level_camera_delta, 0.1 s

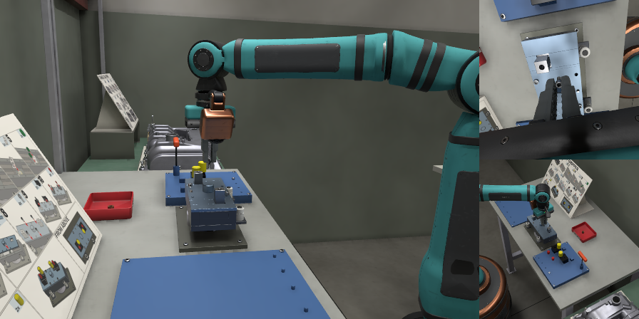R -65 206 879, 0 100 1, 97 0 25, 8. Camera 1241, 1 23 97, 100 -3 0

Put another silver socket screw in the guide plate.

R483500442499431500492
